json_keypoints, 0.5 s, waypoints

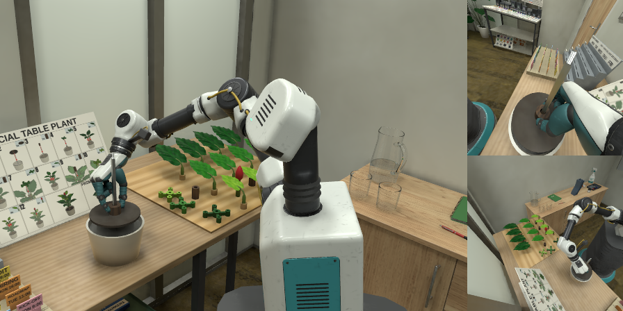R 490 -359 151, -26 28 -92, 73 68 0, 13, tips 15 27 124, 15 65 126, 7 45 63, -10 43 56, -22 42 51. Base. Camera 145 793 823, 3 -92 -40, -100 -6 6
{"arm": {"points": [520.6, -392.4, 262.1, 477.3, -369.9, 151.1, 501.7, -347.4, 151.2], "thumb": [14.8, 26.6, 124.1], "index": [14.9, 64.9, 125.6], "middle": [6.6, 44.6, 62.9], "ring": [-10.0, 42.9, 55.9], "little": [-21.7, 41.6, 51.2]}, "base": [0.0, 0.0, 0.000]}

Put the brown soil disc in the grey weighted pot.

{"arm": {"points": [520.7, -392.4, 223.8, 482.9, -365.4, 112.7, 497.8, -351.9, 112.7], "thumb": [17.4, 50.4, 116.2], "index": [18.8, 40.8, 116.5], "middle": [6.6, 44.7, 62.8], "ring": [-10.2, 43.2, 55.7], "little": [-20.9, 40.7, 51.8]}, "base": [0.0, 0.2, 0.000]}
